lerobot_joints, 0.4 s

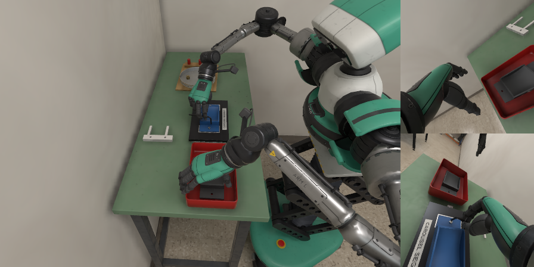R joints 115 54 -109 107 121 -43 -33, 493 -81 91, 1 11 -99, 30 95 11, 0, tips 15 38 124, 25 52 126, 6 54 125, -10 43 56, -22 42 51. L joints 98 83 -71 129 74 -77 46, 463 278 169, 0 1 -100, -100 1 0, 96, tips 15 10 124, 21 -102 125, 4 -104 125, -12 -104 121, -28 -102 104. Torso joints 211. Base. Camera 448 622 695, 6 -70 -71, -100 -7 -2
{"right_j1.pos": 115.0, "right_j2.pos": 53.8, "right_j3.pos": -109.2, "right_j4.pos": 106.7, "right_j5.pos": 120.9, "right_j6.pos": -42.8, "right_j7.pos": -33.4, "right_grip.pos": 0, "right_thumb_x.pos": 15.5, "right_thumb_y.pos": 38.1, "right_thumb_z.pos": 124.3, "right_index_x.pos": 24.6, "right_index_y.pos": 52.4, "right_index_z.pos": 125.5, "right_middle_x.pos": 6.1, "right_middle_y.pos": 53.6, "right_middle_z.pos": 125.2, "right_ring_x.pos": -10.0, "right_ring_y.pos": 43.3, "right_ring_z.pos": 56.3, "right_little_x.pos": -22.2, "right_little_y.pos": 41.5, "right_little_z.pos": 50.9, "left_j1.pos": 97.7, "left_j2.pos": 83.0, "left_j3.pos": -71.5, "left_j4.pos": 129.0, "left_j5.pos": 73.7, "left_j6.pos": -77.2, "left_j7.pos": 46.3, "left_grip.pos": 100, "left_thumb_x.pos": 15.1, "left_thumb_y.pos": 9.7, "left_thumb_z.pos": 123.8, "left_index_x.pos": 21.3, "left_index_y.pos": -102.1, "left_index_z.pos": 125.5, "left_middle_x.pos": 3.7, "left_middle_y.pos": -103.8, "left_middle_z.pos": 125.3, "left_ring_x.pos": -12.4, "left_ring_y.pos": -104.2, "left_ring_z.pos": 121.4, "left_little_x.pos": -27.6, "left_little_y.pos": -101.5, "left_little_z.pos": 103.8, "t1.pos": 210.9, "forward.pos": 0.0, "left.pos": 0.0, "turn_left.pos": 0.0}

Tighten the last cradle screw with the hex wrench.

{"right_j1.pos": 104.0, "right_j2.pos": 34.9, "right_j3.pos": -97.6, "right_j4.pos": 79.6, "right_j5.pos": 138.3, "right_j6.pos": -78.8, "right_j7.pos": -83.0, "right_grip.pos": 0, "right_thumb_x.pos": 17.9, "right_thumb_y.pos": 54.1, "right_thumb_z.pos": 118.3, "right_index_x.pos": 21.6, "right_index_y.pos": 42.5, "right_index_z.pos": 121.5, "right_middle_x.pos": 5.3, "right_middle_y.pos": 46.5, "right_middle_z.pos": 121.2, "right_ring_x.pos": -10.1, "right_ring_y.pos": 43.4, "right_ring_z.pos": 55.7, "right_little_x.pos": -21.7, "right_little_y.pos": 41.7, "right_little_z.pos": 51.6, "left_j1.pos": 97.7, "left_j2.pos": 83.1, "left_j3.pos": -71.5, "left_j4.pos": 129.0, "left_j5.pos": 73.7, "left_j6.pos": -77.1, "left_j7.pos": 46.3, "left_grip.pos": 100, "left_thumb_x.pos": 15.2, "left_thumb_y.pos": 10.6, "left_thumb_z.pos": 123.9, "left_index_x.pos": 21.3, "left_index_y.pos": -103.1, "left_index_z.pos": 125.6, "left_middle_x.pos": 3.7, "left_middle_y.pos": -103.3, "left_middle_z.pos": 125.5, "left_ring_x.pos": -12.3, "left_ring_y.pos": -103.9, "left_ring_z.pos": 121.4, "left_little_x.pos": -27.9, "left_little_y.pos": -103.1, "left_little_z.pos": 103.4, "t1.pos": 211.3, "forward.pos": 0.1, "left.pos": 0.1, "turn_left.pos": 0.0}
